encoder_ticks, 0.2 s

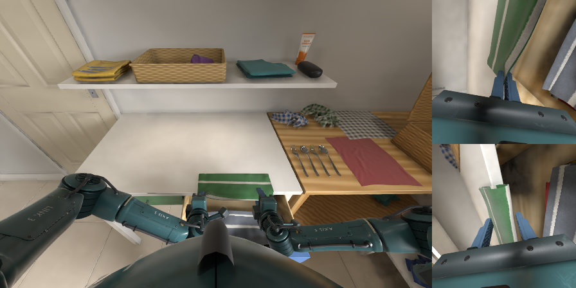R joints 45 45 -107 112 -28 -74 21, 419 -173 825, 87 0 -50, -50 -1 -87, 48. L joints 56 20 -119 105 -12 -90 29, 421 57 832, 87 1 -50, -50 -1 -87, 5. Torso joints 469. Base. Head 0 43. Camera 112 0 1402, 73 0 -68, 0 -100 0
2554,2559,836,3328,1730,1201,2284,48,2690,2273,696,3245,1909,1022,2374,5,469,0,0,2048,2048,2537

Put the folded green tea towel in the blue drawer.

2550,2555,836,3317,1725,1205,2289,48,2690,2272,696,3244,1908,1022,2374,0,469,0,0,2048,2049,2535
